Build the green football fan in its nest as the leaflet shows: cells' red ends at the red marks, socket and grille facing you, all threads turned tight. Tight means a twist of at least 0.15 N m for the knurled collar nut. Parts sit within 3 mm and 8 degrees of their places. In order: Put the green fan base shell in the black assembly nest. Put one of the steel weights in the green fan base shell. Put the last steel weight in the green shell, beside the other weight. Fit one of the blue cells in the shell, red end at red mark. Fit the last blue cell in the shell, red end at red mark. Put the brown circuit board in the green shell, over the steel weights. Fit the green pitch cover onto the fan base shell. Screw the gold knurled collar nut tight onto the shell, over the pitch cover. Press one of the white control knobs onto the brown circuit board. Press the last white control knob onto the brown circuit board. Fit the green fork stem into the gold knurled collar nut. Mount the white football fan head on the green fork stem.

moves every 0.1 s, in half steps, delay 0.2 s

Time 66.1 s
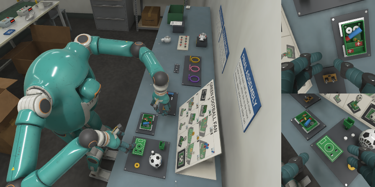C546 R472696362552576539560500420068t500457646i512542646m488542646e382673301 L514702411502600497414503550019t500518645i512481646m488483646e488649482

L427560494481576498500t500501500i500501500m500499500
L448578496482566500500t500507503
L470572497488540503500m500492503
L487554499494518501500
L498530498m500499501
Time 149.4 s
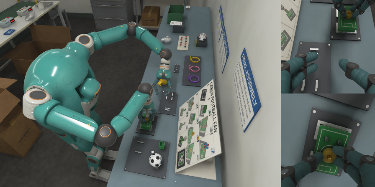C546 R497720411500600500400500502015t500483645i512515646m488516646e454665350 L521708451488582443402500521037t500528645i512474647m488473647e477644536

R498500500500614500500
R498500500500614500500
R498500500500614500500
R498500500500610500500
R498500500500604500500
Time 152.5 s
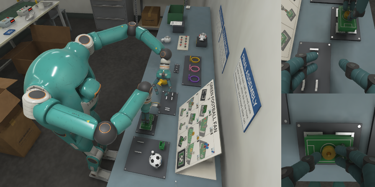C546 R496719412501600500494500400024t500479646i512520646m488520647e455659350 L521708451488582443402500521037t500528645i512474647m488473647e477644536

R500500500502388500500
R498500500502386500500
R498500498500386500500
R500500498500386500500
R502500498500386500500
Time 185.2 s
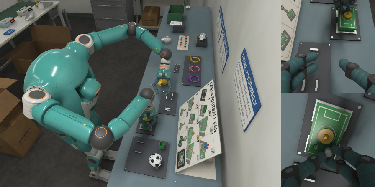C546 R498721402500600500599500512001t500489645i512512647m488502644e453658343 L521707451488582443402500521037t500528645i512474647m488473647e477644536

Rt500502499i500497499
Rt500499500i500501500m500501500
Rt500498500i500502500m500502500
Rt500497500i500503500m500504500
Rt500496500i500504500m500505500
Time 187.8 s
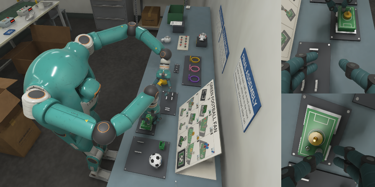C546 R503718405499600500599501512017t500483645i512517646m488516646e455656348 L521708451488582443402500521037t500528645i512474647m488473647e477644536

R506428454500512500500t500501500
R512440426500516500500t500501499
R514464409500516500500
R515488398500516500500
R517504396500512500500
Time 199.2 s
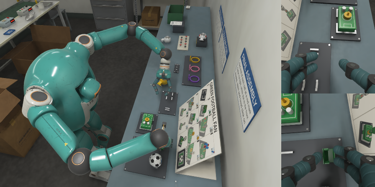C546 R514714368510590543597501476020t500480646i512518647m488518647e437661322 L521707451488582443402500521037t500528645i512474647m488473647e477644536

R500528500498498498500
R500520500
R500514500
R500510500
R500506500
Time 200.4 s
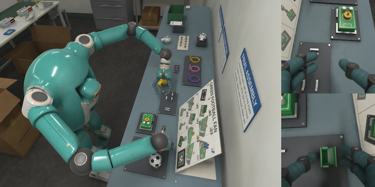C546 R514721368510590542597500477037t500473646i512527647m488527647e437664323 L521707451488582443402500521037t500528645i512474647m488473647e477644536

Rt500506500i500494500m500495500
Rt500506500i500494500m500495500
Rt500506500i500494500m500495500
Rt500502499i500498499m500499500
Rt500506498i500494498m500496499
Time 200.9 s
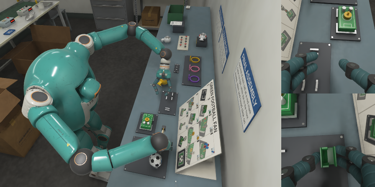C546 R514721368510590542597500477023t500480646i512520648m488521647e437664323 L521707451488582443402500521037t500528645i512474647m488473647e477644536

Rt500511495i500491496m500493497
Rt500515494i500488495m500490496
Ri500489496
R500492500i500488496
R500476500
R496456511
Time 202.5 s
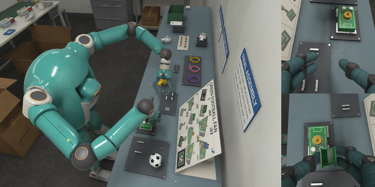C546 R501702400510590542597500477020t500482645i512519647m488520646e440657325 L521707451488582443402500521037t500528645i512474647m488473647e477644536

R486522530
R494516512
hold
hold
hold
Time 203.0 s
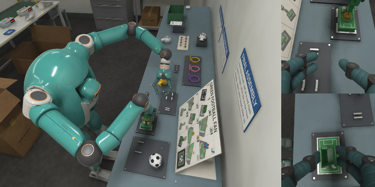C546 R497707411510590542597500477020t500482645i512519647m488520646e443660329 L521707451488582443402500521037t500528645i512474647m488473647e477644536

hold
R502502498500502502500
R502502498498504502500
R500504500
R500506500
R500510500
R500510500
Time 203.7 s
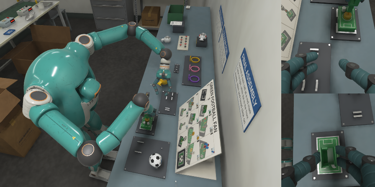C546 R497707411510590542597501475020t500482645i512519647m488520646e443660329 L521707451488582443402500521037t500528645i512474647m488473647e477644536

R500510500
R500510500
R500510500
R500508500
hold
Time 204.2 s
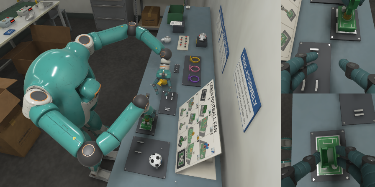C546 R497710411510590542597501475020t500482645i512519647m488520646e443662330 L521707451488582443402500521037t500528645i512474647m488473647e477644536

hold
Rt500517493i500486495m500488496
R500506498t500527486i500478491m500480492
R500510498t500534481i500472488m500474489
R500516498t500534480i500472487
R500520500t500533481m500474489
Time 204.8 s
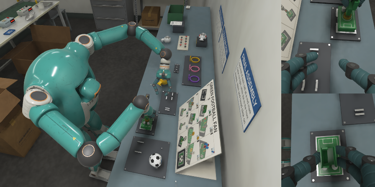C546 R497710411510590542597501475019t500482645i512518646m488519646e443662329 L521707451488582443402500521037t500528645i512474647m488473647e477644536

R500526498
R500530498
R500532498
hold
hold
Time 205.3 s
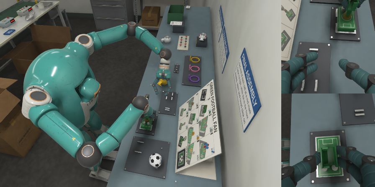C546 R497711411511590543597500476018t500483644i512518646m488519645e443663329 L521707451488582443402500521037t500528645i512474647m488473647e477644536

R500524498
R500516498
R500510498
R500506498
R500504498
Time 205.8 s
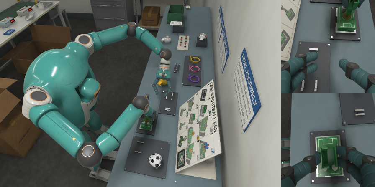C546 R497711411510590542597500476019t500483644i512518646m488519645e443663329 L521708451488582443402500521037t500528645i512474647m488473647e477645536

hold
hold
hold
R500500500500500500500
hold
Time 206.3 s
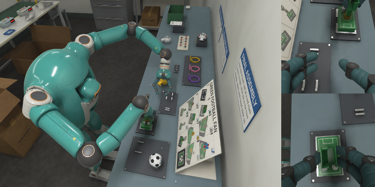C546 R497711411510590542597500475019t500483644i512518646m488519646e443663329 L521707451488582443402500521037t500528645i512474647m488473647e477644536

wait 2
Rt500529485i500476490m500477491
Rt500513495i500489497m500490497
Rt500499500i500501500m500501500
Rt500498500i500502500m500502500
Rt500498500i500503500m500503500
Rt500497500i500504500m500504500
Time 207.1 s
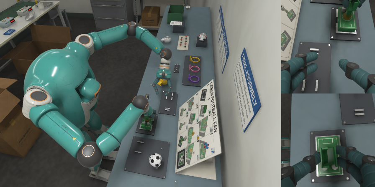C546 R497711411511590542597500476022t500481645i512520647m488520646e443662329 L521707451488582443402500521037t500528645i512474647m488473647e477644536

hold
Rm500501500
Rt500498500i500502500
Rt500497500m500501500
Rm500501500
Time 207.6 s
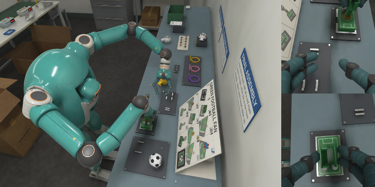C546 R497711411510590542597500475030t500477645i512524647m488524646e443663329 L521707451488582443402500521037t500528645i512474647m488473647e477644536

R500490500500500502500
R502476498
R502456491502502500500t500499500
R500440484502506500500
R503434460506512499500
R507440431507518496500
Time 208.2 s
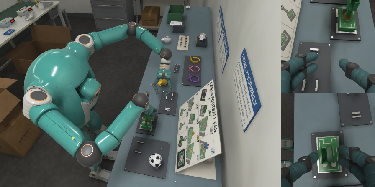C546 R497704410511590542597501474033t500474645i512525647m488525646e443660329 L521707451488582443402500521037t500528645i512474647m488473647e477644536

R510458409509522496500
R510472401509524494500
R512484401509522494500
R512490399509522494500
R512500399511522493500
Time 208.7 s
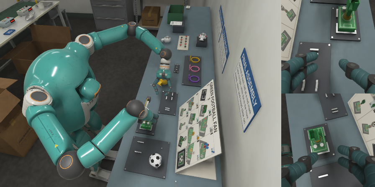C546 R499691388523586546590499457034t500474645i512525647m488525646e432654316 L521707451488582443402500521037t500528645i512474647m488473647e477644536

R513508396508522492500
R512518399508520492500
R510526401508520492500
R510540409508520492500
R510554418508520490500
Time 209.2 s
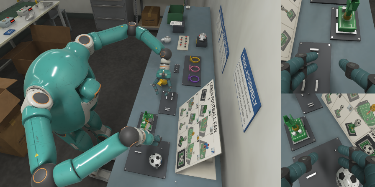C546 R503693361538580547580498440034t500474645i512525647m488525646e414654305 L521707451488582443402500521037t500528645i512474647m488473647e477644536

R506554445
R502546471502506498500
R503528493
hold
hold
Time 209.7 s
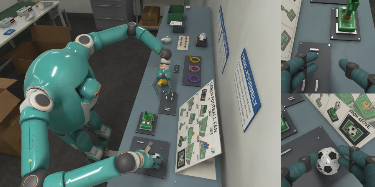C546 R504705345547575546572497431034t500474645i512525647m488525646e404659302 L521707451488582443402500521037t500528645i512474647m488473647e477644536

hold
R500508500498498500500t500493500i500507499m500507500
R500516500t500484500i500516499m500516500
R500524500500498498500t500477500i500523500m500523500
R500530500500498498500
R500532500
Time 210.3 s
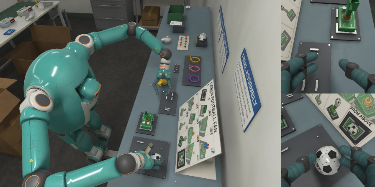C546 R505707345547576545573496431045t500468645i512530646m488531646e405661302 L521707451488582443402500521037t500528645i512474647m488473647e477644536

R500528500498498498500t500496500
R500520498e500502500
R500514500500500500500
R500510500
R500508500
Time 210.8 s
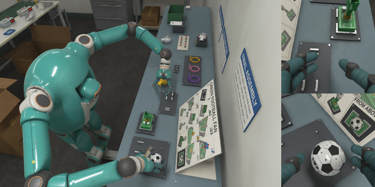C546 R505715345547576545574494433081t500450645i512548647m488548646e404664303 L521707451488582443402500521037t500528645i512474647m488473647e477644536

R500506500
hold
hold
hold
Rt500507500i500495500m500494500
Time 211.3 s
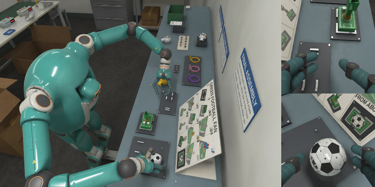C546 R505716345547576545574495432081t500450645i512548647m488549646e405665303 L521707451488582443402500521037t500528645i512474647m488473647e477644536

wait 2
Ri500495500m500495500
Rt500502500i500495500m500495500
Rt500504500i500495500m500495500
Rt500505500i500495500m500495500
Rt500505500i500495500m500495500
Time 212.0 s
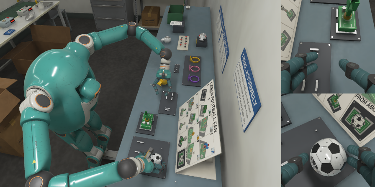C546 R505716345547576545574495432066t500457645i512541647m488540646e405665303 L521707451488582443402500521037t500528645i512474647m488473647e477644536

Rt500505500i500495500m500495500
Rt500499500i500495500m500500501
Rt500499500i500495500
Rt500501500i500499500
Rt500507499i500497499m500495499
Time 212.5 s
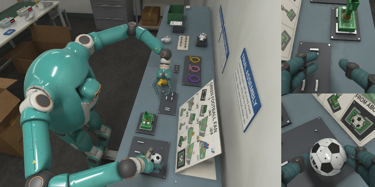C546 R505716345547576545574495432059t500460646i512535647m488538647e405665303 L521707451488582443402500521037t500528645i512474647m488473647e477644536

Rt500513498i500494498m500491498
Rt500515497i500490498m500489498
Rt500514498
R500490500t500514498i500489499m500489499
R500474500
R500454502
R499438506
R497430523
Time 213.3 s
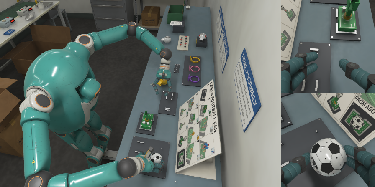C546 R505714345547576546574495432055t500463645i512534647m488537647e404663303 L521707451488582443402500521037t500528645i512474647m488473647e477644536

R493426551500498502500
R489436576
R488448591500500502500
R486462598501500504500
R485470602
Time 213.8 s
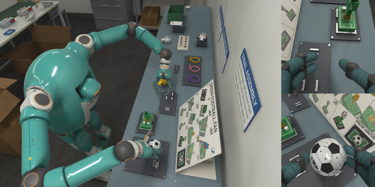C546 R503696356546576546574495433055t500463645i512534647m488536647e407656302 L521707451488582443402500521037t500528645i512474647m488473647e477644536

R485476604502498502500
R485482604503498503500
R485490604
R485494606500500502500
R486502602500500502500
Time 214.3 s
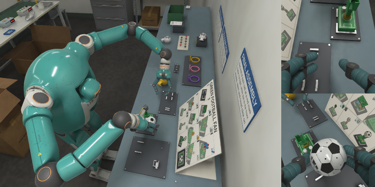C546 R499688383544576547574498433055t500463645i512534647m488536647e418655307 L521707451488582443402500521037t500528645i512474647m488473647e477644536

R488510589500498502500
R491516568e541510534
R494518538
R498514517
R499508504
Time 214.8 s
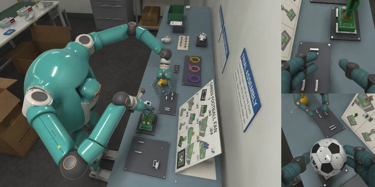C546 R496689408543577548575499434055t500463645i512534647m488536647e433658318 L521707451488582443402500521037t500528645i512474647m488473647e477644536

hold
hold
hold
R500500500500502502500
R500500500498502502500
R500502502
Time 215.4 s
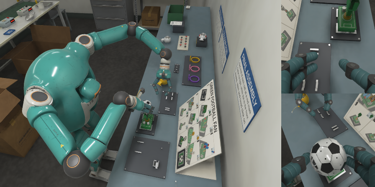C546 R496691411543577548575499434055t500463645i512534647m488536647e434659319 L521707451488582443402500521037t500528645i512474647m488473647e477644536

R500504502
R500508500
R500510498
R500510500
R500510500
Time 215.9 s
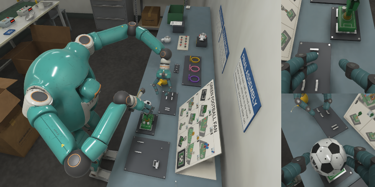C546 R496692411542578547574500433055t500463645i512534647m488536647e435659319 L521707451488582443402500521037t500528645i512474647m488473647e477644536

R500512500
R500512500
R500512500
R500510500
R500510500
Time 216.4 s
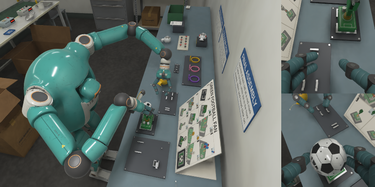C546 R496695411542578547575500433055t500463645i512534647m488537647e434661319 L521707451488582443402500521037t500528645i512474647m488473647e477644536

R500510500
R500508500
hold
hold
R500502500t500518496i500487497m500486497
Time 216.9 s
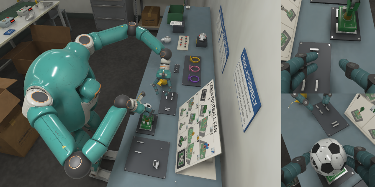C546 R496698411542578547575500433055t500463645i512534647m488537647e434663319 L521707451488582443402500521037t500528645i512474647m488473647e477644536

R500504500t500529492i500478494m500477495
R500508500t500535488i500473492m500472493
R500512498t500535488
R500518498t500536488i500473492m500472493
R500522498i500472492
R500526498t500535488
R500528498
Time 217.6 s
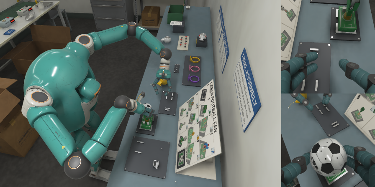C546 R496698411543577547575499433053t500464645i512533646m488536646e433663319 L521707451488582443402500521037t500528645i512474647m488473647e477644536

R500528498
hold
hold
R500520498
R500514498
R500508498
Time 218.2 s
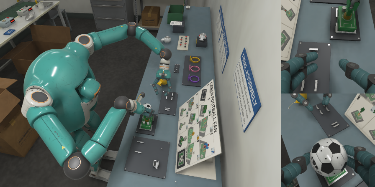C546 R496699411543576548575499433053t500464645i512533646m488536646e433664319 L521708451488582443402500521037t500528645i512474647m488473647e477644536

R500502498
R500502498498500502500
hold
hold
hold
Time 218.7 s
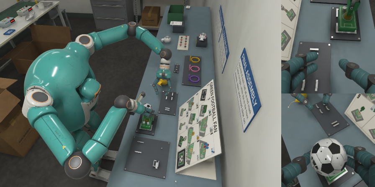C546 R496699411542578547575500433053t500464645i512533646m488536646e434663319 L521707451488582443402500521037t500528645i512474647m488473647e477644536

Rt500527492i500479495m500478495
Rt500509498i500493499m500492499
R500502500t500499500i500501500m500501500
Rt500498500i500502500m500502500
Rt500497500i500503500m500503500
Rt500497500i500504500m500504500
R500502500t500490500i500513500m500511500
Rt500492501i500511500m500508500
Ri500508500
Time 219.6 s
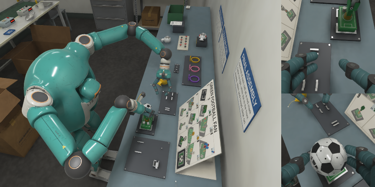C546 R496699410542578547575500433062t500459645i512537646m488540647e434663319 L521707451488582443402500521037t500528645i512474647m488473647e477644536

hold
R500498500
R500484500
R500468500
R502454500
R500446498500502500500
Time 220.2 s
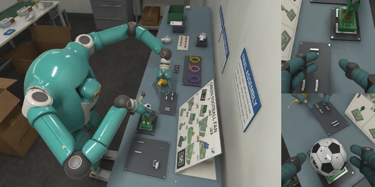C546 R496698411542578547575500433078t500452646i512547647m488547647e434662319 L521707451488582443402500521037t500528645i512474647m488473647e477644536

R494444481500514500500
R485446460500526500500
R475456436500536500500
R469468419500538500500
R467480409502532500500
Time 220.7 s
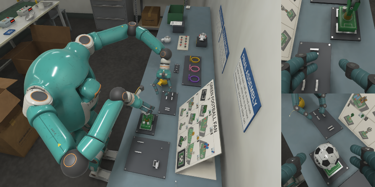C546 R494683406547578542567500426078t500452646i512547647m488547647e433654317 L521707451488582443402500521037t500528645i512474647m488473647e477644536

R466488405502526500500
R466496405500516500500
R469500411e394460457
R476508432
R483514455
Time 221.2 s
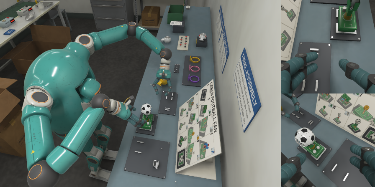C546 R486678382557577529545500411078t500452646i512547647m488547647e412646303 L521707451488582443402500521037t500528645i512474647m488473647e477644536

R493512479
hold
hold
hold
hold
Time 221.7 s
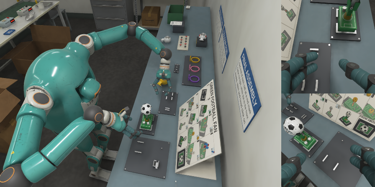C546 R482680371557577529545500411078t500452646i512547647m488547647e398641299 L521707451488582443402500521037t500528645i512474647m488473647e477644536

hold
hold
hold
hold
hold
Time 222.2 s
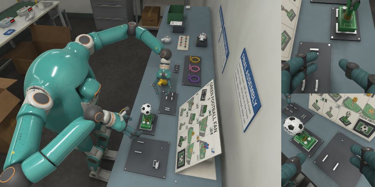C546 R482680371557577529545500411078t500452646i512547647m488547647e398641299 L521707451488582443402500521037t500528645i512474647m488473647e477644536

hold
hold
hold
hold
hold
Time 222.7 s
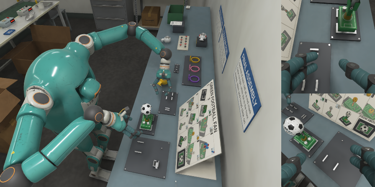C546 R482680371557577529545500411078t500452646i512547647m488547647e398641299 L521707451488582443402500521037t500528645i512474647m488473647e477644536

done
